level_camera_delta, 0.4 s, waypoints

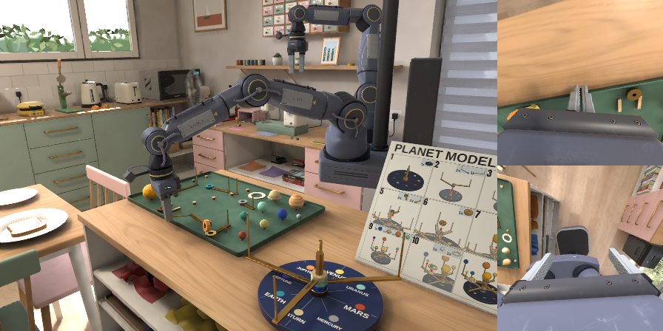R 207 69 1635, 0 100 0, 46 0 89, 110. L -242 438 962, 5 100 3, -46 0 89, 3. Base. Camera 1317, -1 29 96, 100 3 0

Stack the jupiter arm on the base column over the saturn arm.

R500500500500500500500 L500486499500500500497 B500500500
